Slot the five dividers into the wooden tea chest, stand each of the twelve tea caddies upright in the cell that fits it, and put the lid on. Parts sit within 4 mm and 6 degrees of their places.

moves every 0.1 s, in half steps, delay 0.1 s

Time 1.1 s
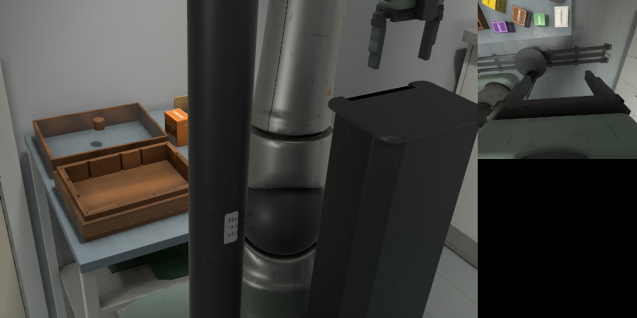C531 R575584478500600500588500548110e522508407

hold
B500496500
B500486500
B500472500
B500459500
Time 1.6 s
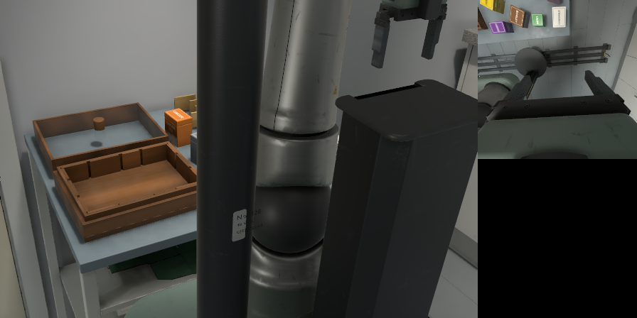C531 R580584481500600500588500548110e527508409

B500449500
B500443500
B500440500
B500441500
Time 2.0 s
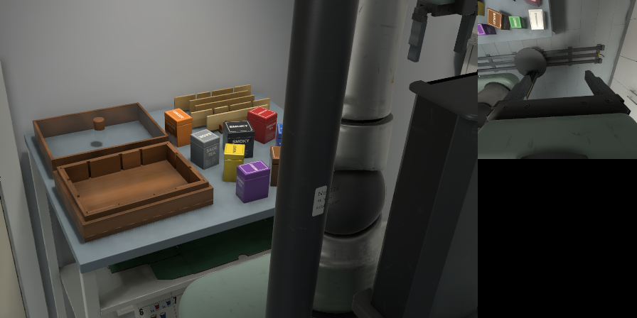C531 R602584493500600500588500548110e549508421

B500444500
B500452500
B500462500
B500474500
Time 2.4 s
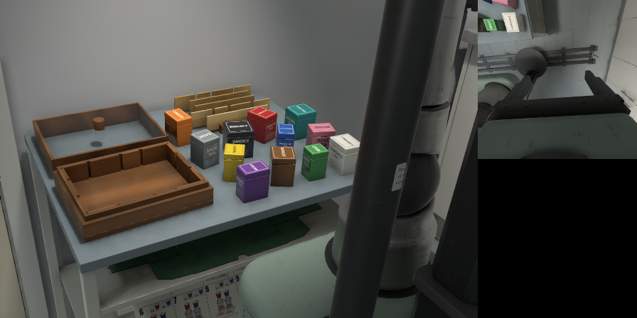C531 R621584503500600500588500548110e568508432

B500488500
hold
hold
hold
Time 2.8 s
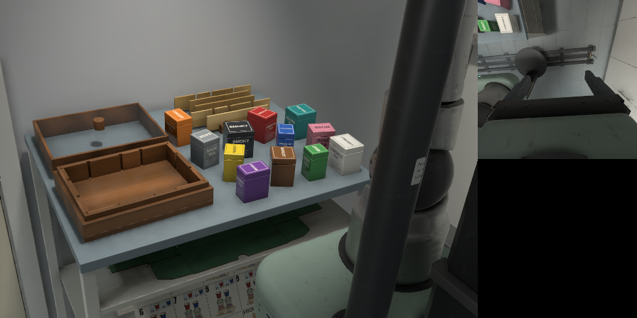C531 R623584504500600500588500548110e570508433

hold
R484508507500492500460
R469518515500484500460
R446530527500476500460
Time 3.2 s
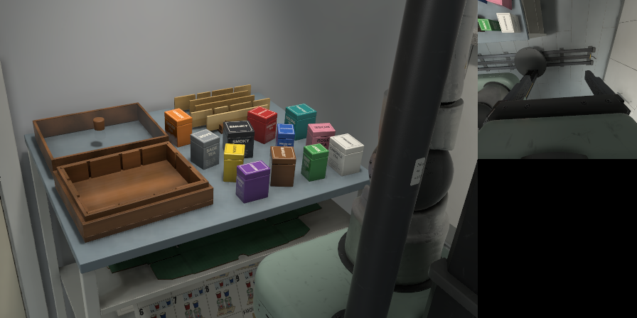C531 R620586506500600500585500553081e570508433

R429538534500470500460
R417540540500468500460
R411540542500468500460
R408540544500470500487
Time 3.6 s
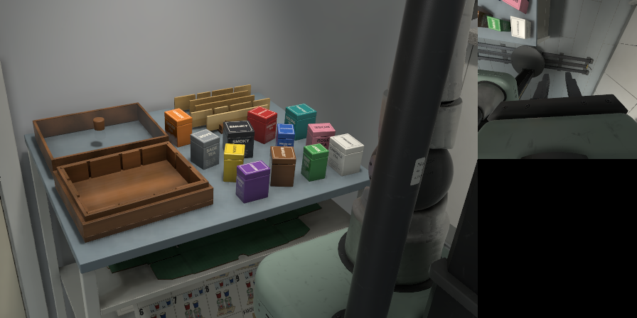C531 R603594514500600500570500571022e567509436

R409540542500470500500
R411540542502470500500
R410540544502468500500
R411540542500468502500
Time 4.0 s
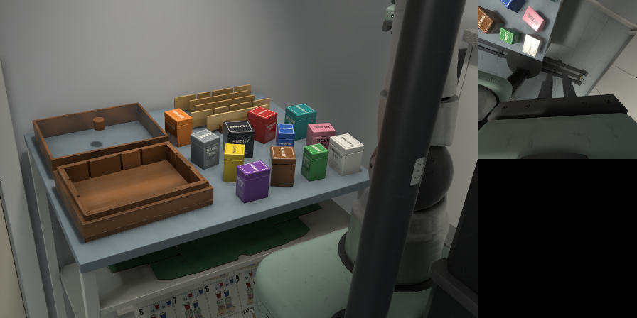C531 R583603524501600500551500586019e563511443

R408540544500470502500
R408540544500470500500
R411540542500468500500
R411540542502468500500
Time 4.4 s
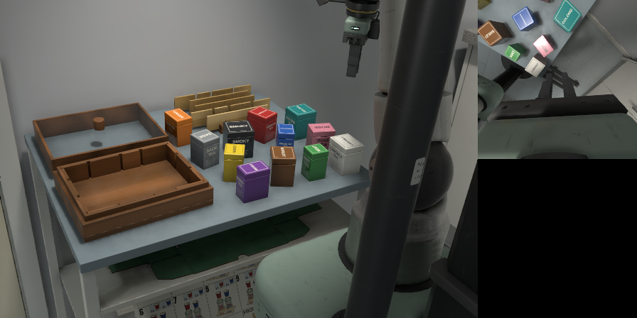C531 R563612534500600499530501596019e556515453

R411540542502470500500
R408540544502470500500
R410540544500470500500
R411540542500468502500
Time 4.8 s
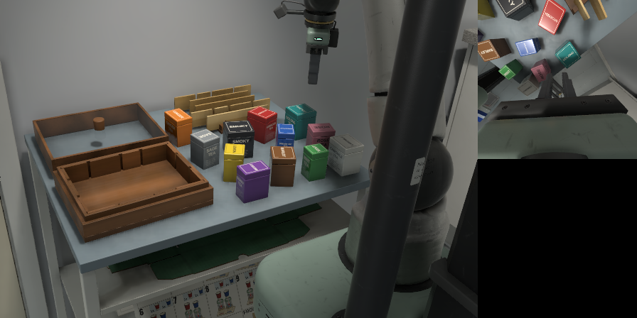C531 R543621543501600500507500600019e549521463

R411540542500468502500
R411540542502470500500e457544545
R411540542502470500500e455548545
R409540542502468500500
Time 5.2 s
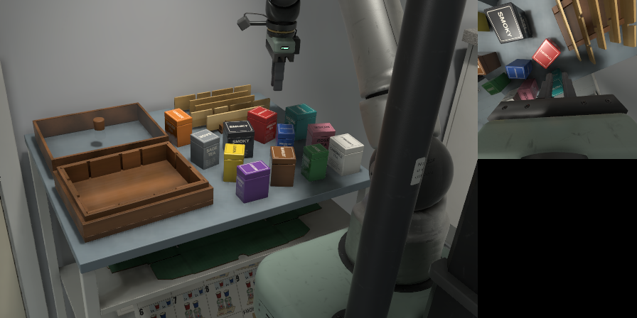C531 R523630553500600500483501598019e540531474

R413540543502468500500
R422538538500470500500
R437534531500472502500
R455526522502476502500
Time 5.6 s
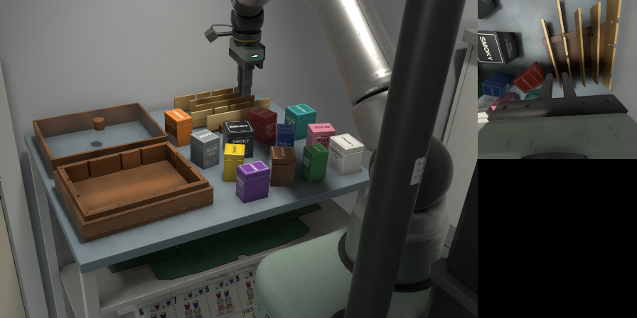C531 R506639561500600499460501592019e533544483

R471518515502482500500
R482516507500490500500
R496516501
R502512500
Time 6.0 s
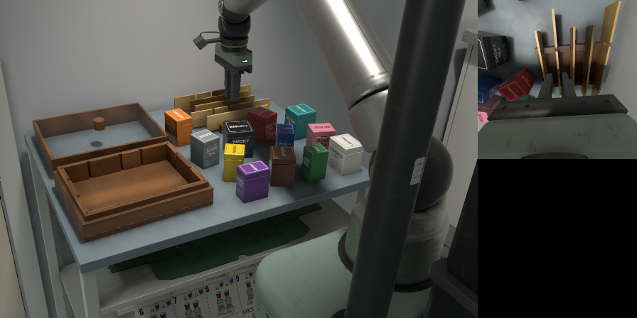C531 R502642563500600499452501588019e531548486

R502510500
hold
hold
hold
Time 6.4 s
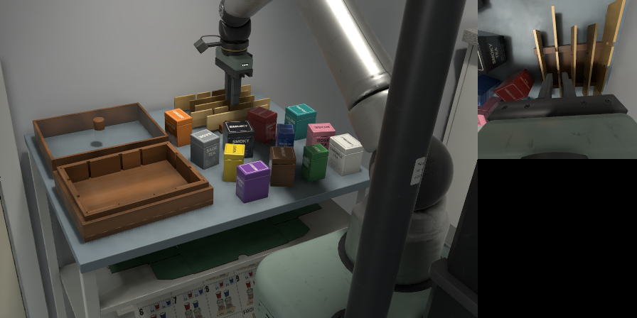C531 R502644563500600500452500588019e531548486

hold
R497504506502500500500
R497508508502500498500
R499520506
R500530502
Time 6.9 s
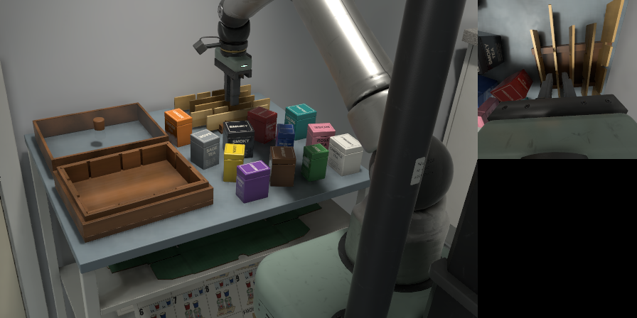C531 R501646564501600501452500588019e531550487

R502530500
R500522500
R500512500
R500506500
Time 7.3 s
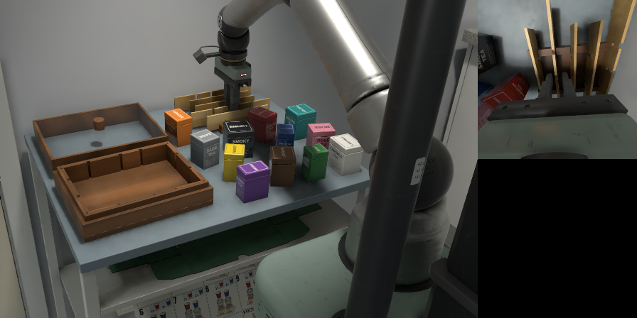C531 R502651564501600501452500588019e530552488

hold
R500500500500500500481
hold
R500500500
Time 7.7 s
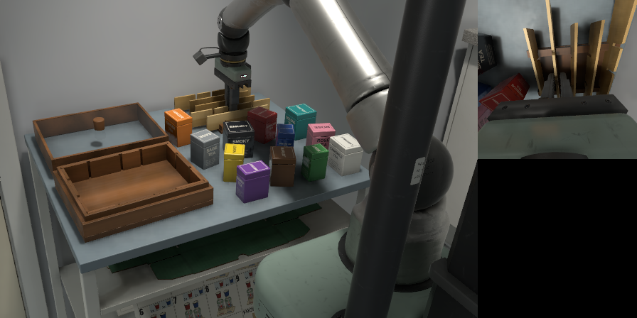C531 R502651564501600501452500588003e530552488

hold
hold
hold
hold
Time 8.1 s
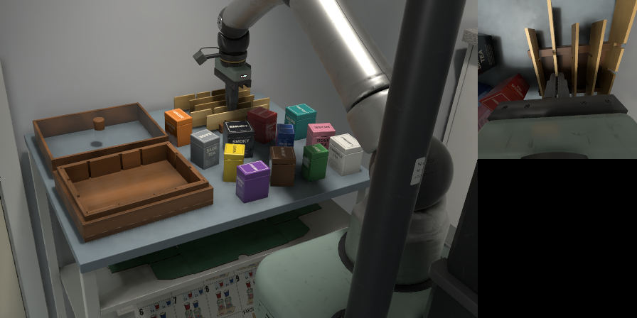C531 R502651564501600501452500588003e530552488

hold
hold
R500484500
R500464500
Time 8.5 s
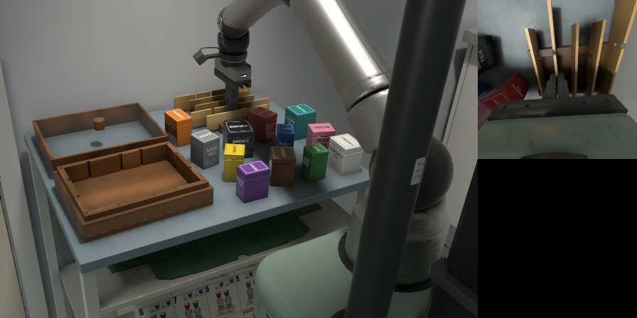C531 R502650564501600501452500588003e530552488

R500440500
R500428500
R497438495500508500500
R492458488500520500500
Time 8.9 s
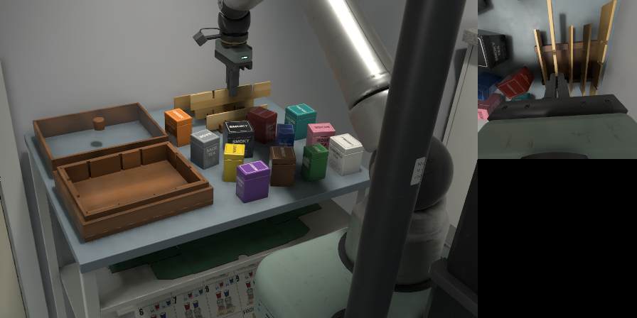C531 R501636564501600501455499589003e532546485

R486474479500528500500
R483484472500534500500
R480492468500536500500e477482471
R478494465500536500500
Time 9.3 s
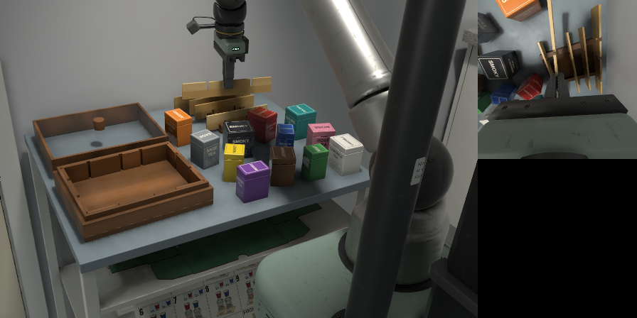C531 R498632558501600501478499597003e529542479

R476496465500536500500
R478496465500536500500
R478498463500536500500
R478496465500536500500
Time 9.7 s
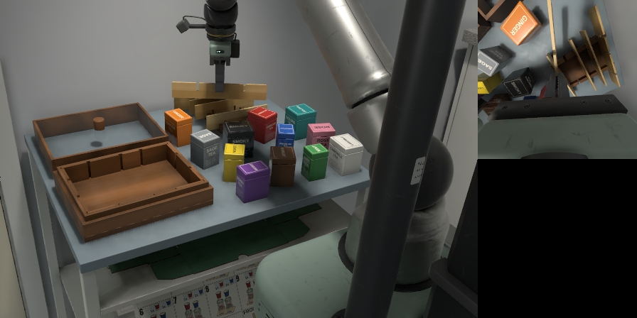C531 R493632550501600501505499600003e525538473

R478498465500536500500
R478500465500536500500
R476498465500536500500
R476496465500536500500
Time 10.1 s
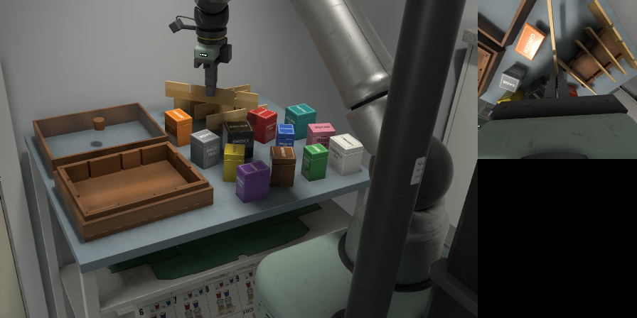C531 R487631543501600501533499594003e521535467

R478498465500536500500
R478498465500536500500
R478498463500536500500
R476498463500536500500
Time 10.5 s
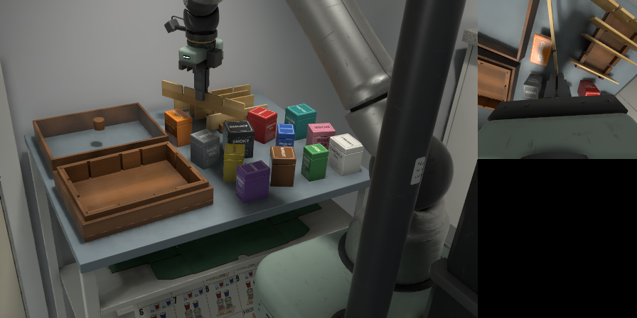C531 R483631535501600501558498582003e518533461

R478500465500536500500
R478500467500536500500
R478498465500536500500
R478498465500536500500
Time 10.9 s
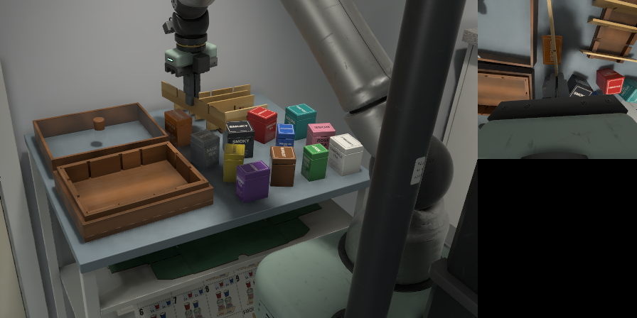C531 R478631527501600501578498562003e515532455

R478500465500536500500
R476500463500536500500e482498468
R476498463500536500500
R478500465500536500500
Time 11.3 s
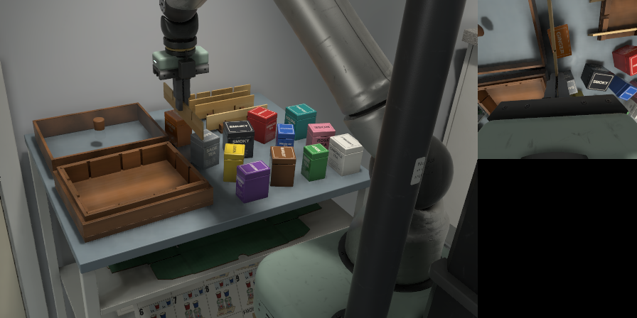C531 R472630519502600501592498538003e512531449

R480500468500536500500
R478500465502536500500
R476500463502536500500
R478500465500536500500
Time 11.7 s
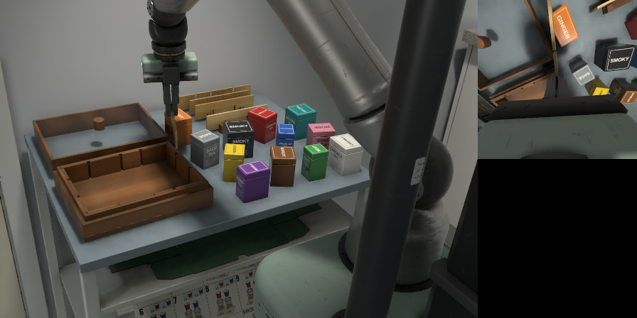C531 R468630512502600501599498511003e509530443

R476498465500536500500
R478498465500536500500
R478500463500536500500
R478502465500536500500
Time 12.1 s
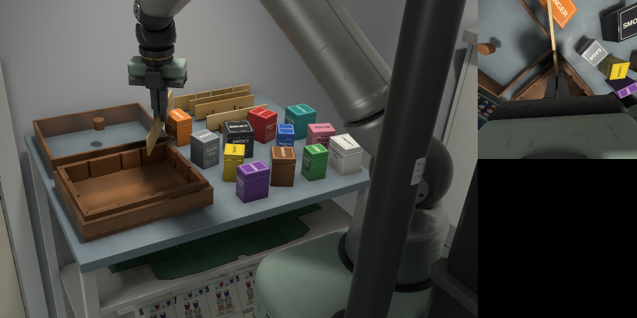C531 R463630504502600501599498483003e507530437

R478500465500534500500
R478500465502536500500
R478500465502536500500
R476500465500536500500e486506467
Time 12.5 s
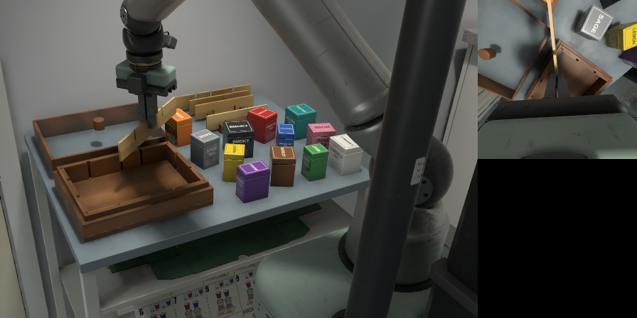C531 R458630496502600501590499457003e504531431

R476500465500536500500
R476500465502536500500
R478502465502536500500
R478504465500536500500
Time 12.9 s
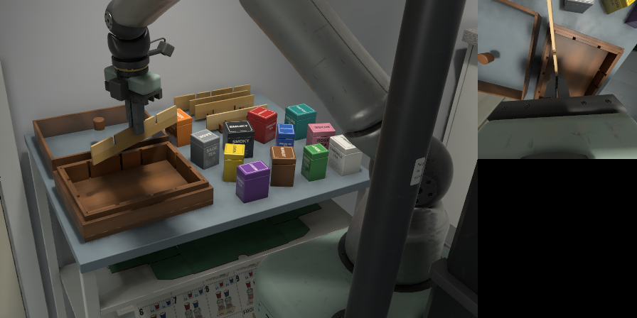C531 R452630489502600501575499433003e501532424

R481506470500536500500
R484508475500534500500
R489518482500528502500
R492526488502522502500
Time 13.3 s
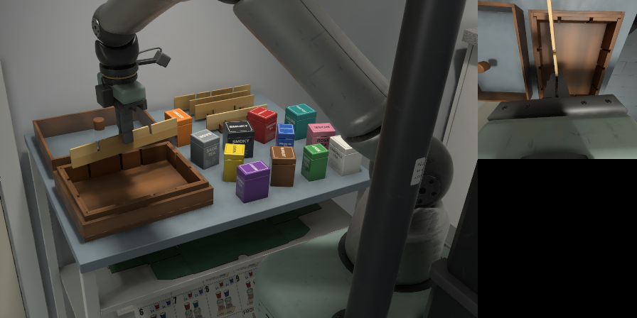C531 R449633483502600501555500417003e499534420

R497528495500512500500
R498524498
R500514500500500500500
hold
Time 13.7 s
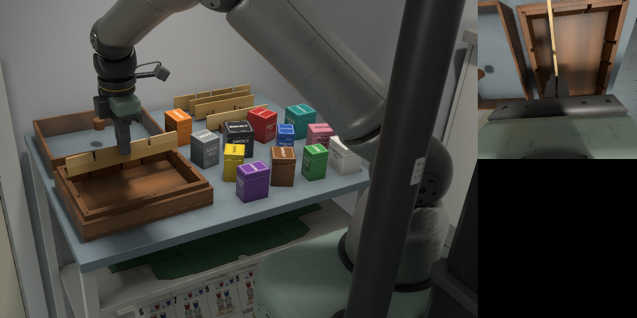C531 R448638482502600501551500414003e497536420

R500500500
hold
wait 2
R500506500
R498512500
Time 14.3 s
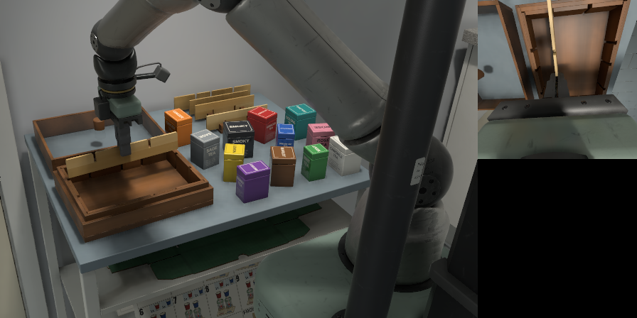C531 R448638482502600501551500414003e497536420

R498512500
R496508499
R498510498
R500514500500500502500
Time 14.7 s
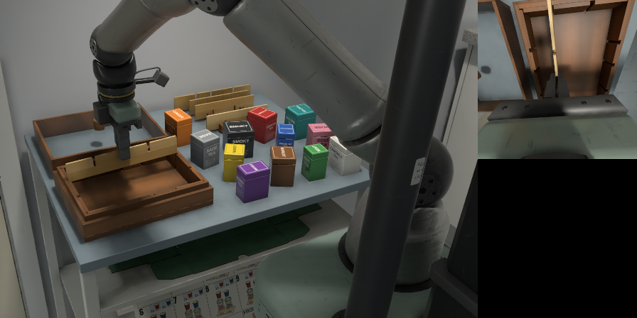C531 R448641482502600501551500414003e496537420

R502522500
R502528500497500504500
R500530500
R502530500
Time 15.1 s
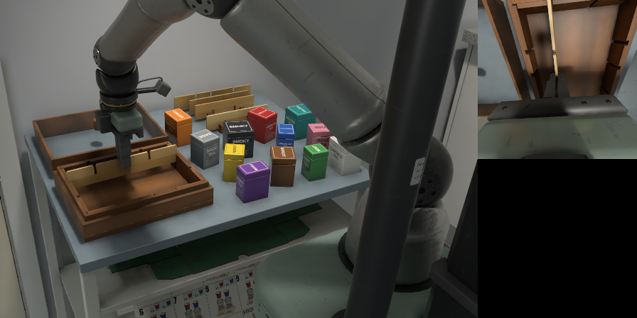C531 R448646482500600500551500414003e494539422

R500522500
R500512500
hold
R500502500
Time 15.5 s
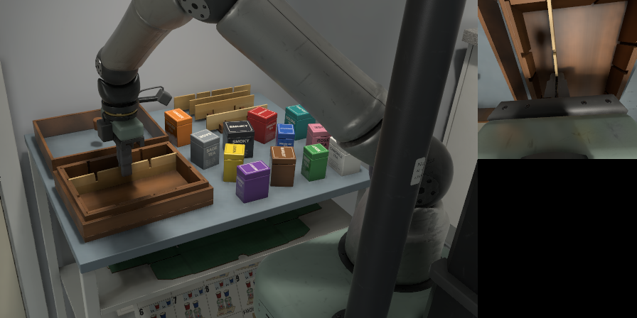C531 R448650482500600500551500414003e493540423

hold
hold
R500502500500500500515
hold
hold
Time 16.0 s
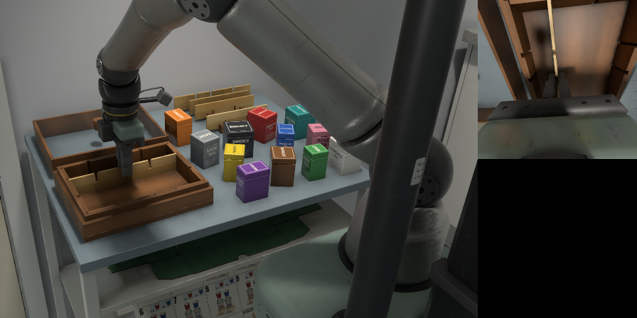C531 R448650482499600499551500414018e493540423

hold
R500492500
R500480500
R500468500e506490487
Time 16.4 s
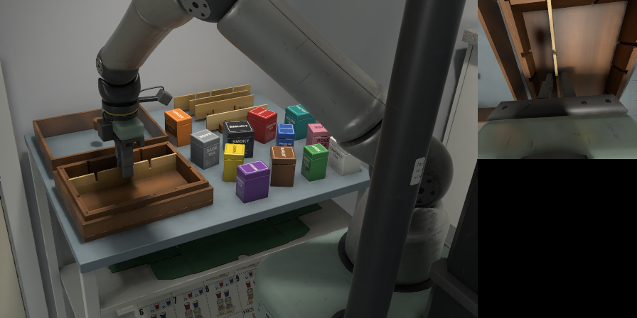C531 R448648482499600499551500414018e494539422

R500462500e509488485
R502464509e513486496
R511470527502500498500
R520480548502502500505
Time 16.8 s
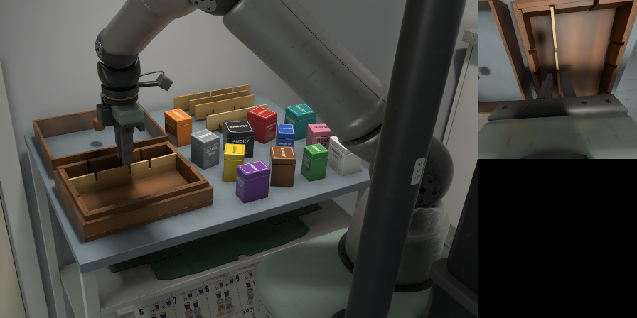C531 R449640485500600500551500414018e496537421

R528488570
R535492588502500500500
R537496596504500501500
R540498601
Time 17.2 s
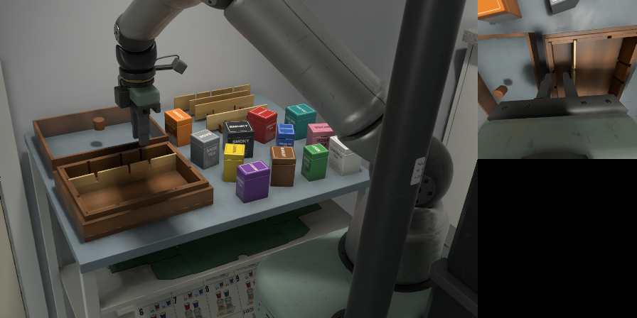C531 R456638503499600502550502414023e497538432

R542498601502502502500
R540498601
R540498601504500501500
R540502603504500501500
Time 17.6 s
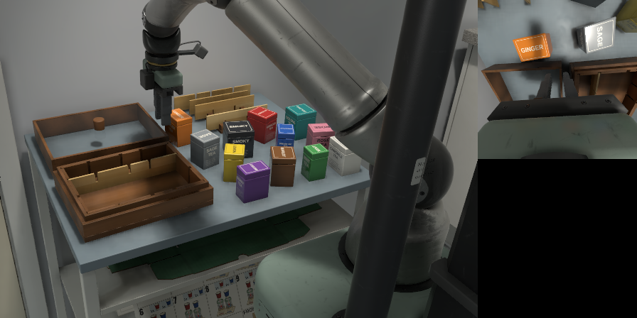C531 R465638525498600503550504413023e498543447

R540500601504502503500
R540500601
R540498601e514542568
R542500603504500501500
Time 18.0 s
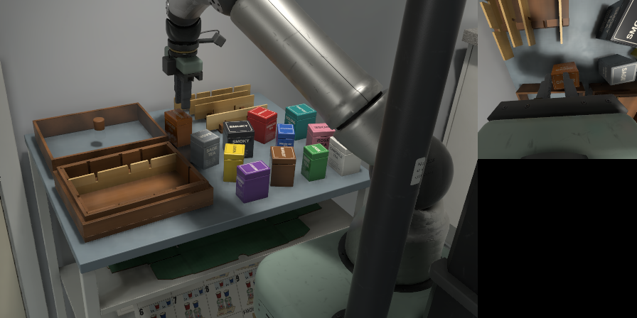C531 R475638548497600504549505413023e501551463

R540502601504500503500
R540500601504502503500
R540502601
R538504592504500503500
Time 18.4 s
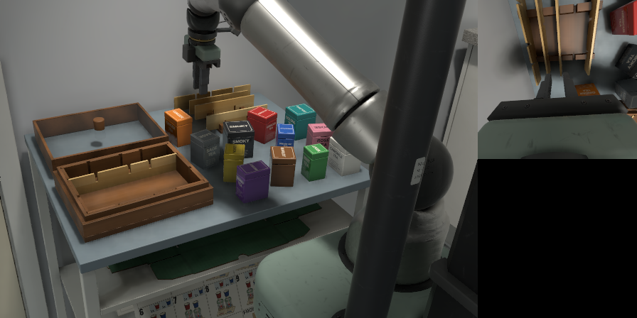C531 R484638570497600507548507413023e508563480

R532504581504500503500
R523508563
R516516544502502500500
R512520525
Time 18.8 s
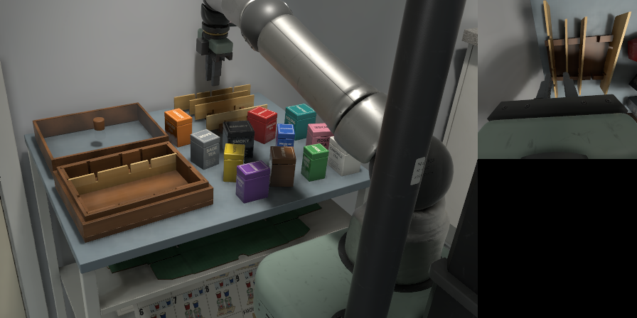C531 R489640584496600508548509413023e517576493

R504522511
R499520504
hold
hold
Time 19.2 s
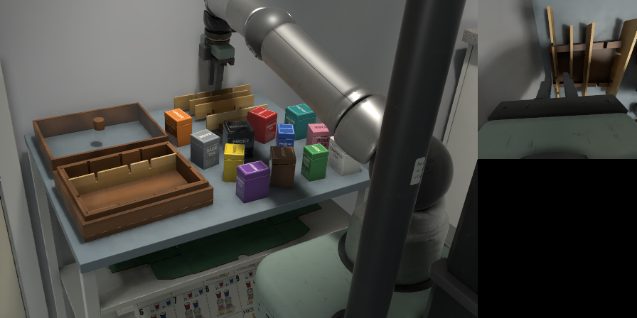C531 R490644586496600508547509412023e518578494

hold
hold
R500518502
R498534502
R498536502
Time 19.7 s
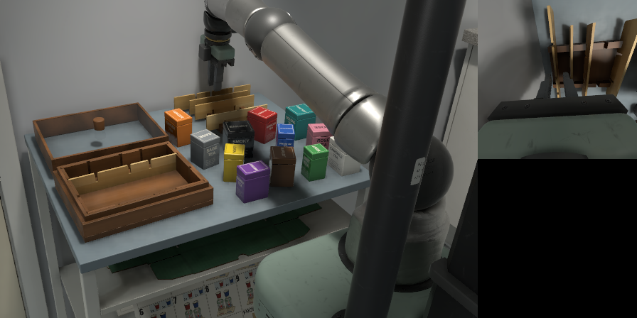C531 R490646586496600508548509413023e518580495

R498524502502500502500
R500516502
R500508502
hold
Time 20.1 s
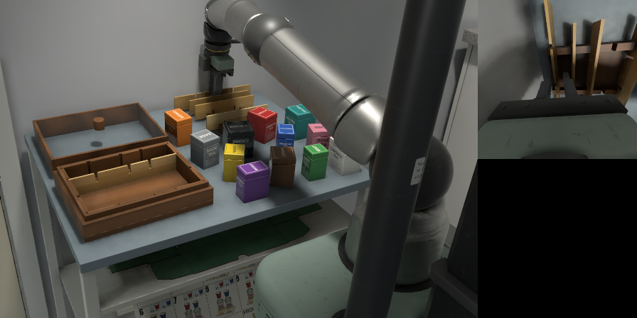C531 R489651586495599509547510413023e518581495

R500500500
R500500500500500500477
R500500500
hold
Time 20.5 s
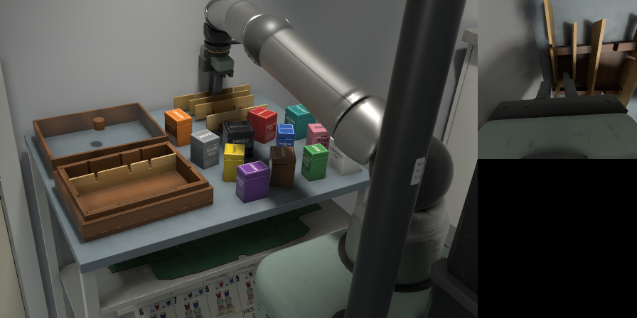C531 R489651586495599509547510413003e518582495

hold
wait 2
R500484498
R503464496
R500440498
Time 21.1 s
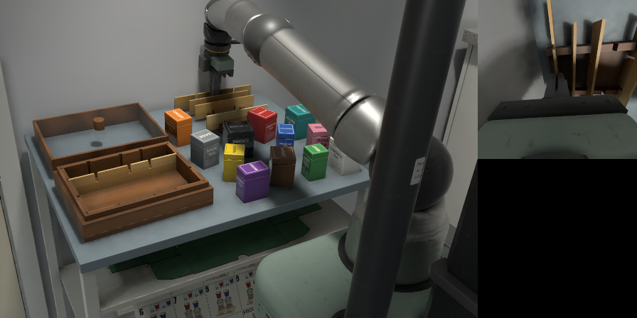C531 R489649586495599509547510413003e518579494

R500428498500498500500
R499438492498490498500
R495456483500480498500
R491476470500472498500
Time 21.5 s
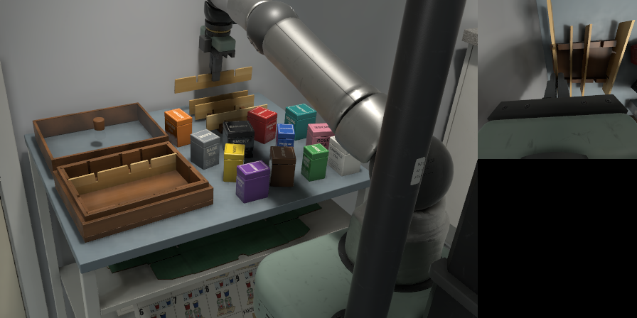C531 R489635585495600509552510415003e518573493

R487482459501466496500e471452460
R486490455501464496500
R487494451499464496500
R487494449501462496500
